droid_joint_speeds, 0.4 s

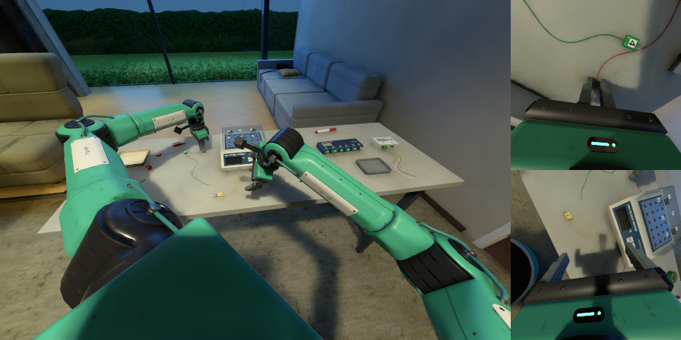R joints 72 -17 -73 88 -119 74 -36, 416 360 123, 6 61 -79, 71 53 47, 110. L joints 42 88 -49 78 -90 83 -21, 457 738 12, -1 0 -100, 18 98 0, 15. Torso joints 518. Camera 115 60 515, 54 50 -67, 68 -74 0

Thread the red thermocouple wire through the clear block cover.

[0.00, 0.00, 0.00, 0.00, 0.00, 0.00, 0.00, 0.00, 0.00, 0.00, 0.00, 0.00, 0.00, 0.00, 0.01, 0.86, 0.000]
